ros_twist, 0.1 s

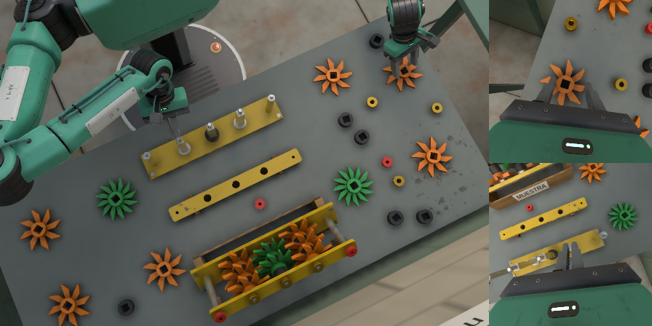R 396 -91 208, 49 -9 -87, -19 -98 0, 6. L 465 598 57, 49 9 -87, 17 -98 0, 57. Base. Camera 712 -60 1367, -14 8 -99, 43 90 1

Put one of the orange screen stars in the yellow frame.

right_twist: {linear: {x: 0.065, y: -0.192, z: -0.014}, angular: {x: -0.03, y: -0.04, z: -0.22}}
right_gripper: {position: 0.046}
left_twist: {linear: {x: 0.000, y: 0.000, z: 0.000}, angular: {x: 0.00, y: 0.00, z: 0.00}}
left_gripper: {position: 0.057}
cmd_vel: {linear: {x: 0.000, y: 0.000}, angular: {z: 0.00}}
